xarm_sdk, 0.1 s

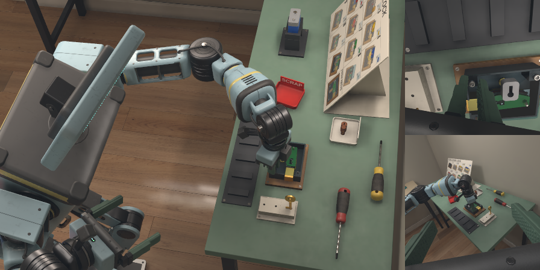R 403 -263 1255, 54 79 -29, 82 -57 -1, 110. L 620 138 893, -1 0 -100, 33 94 0, 15. Base. Camera 765 -792 2355, -20 55 -81, 97 22 -9
right.set_servo_cartesian([403.2, -263.1, 1255.4, -178.9, -73.4, 54.4])
right.set_gripper_position(850)
left.set_servo_cartesian([619.7, 138.4, 893.1, -179.8, -0.2, 160.8])
left.set_gripper_position(115)
base.move(0.0, 0.0, 0.0)

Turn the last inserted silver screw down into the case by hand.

right.set_servo_cartesian([403.2, -263.2, 1255.4, -178.9, -73.4, 54.4])
left.set_servo_cartesian([618.8, 138.3, 892.0, -179.9, -0.2, 190.0])
left.set_gripper_position(177)
base.move(0.0, -0.1, 0.0)
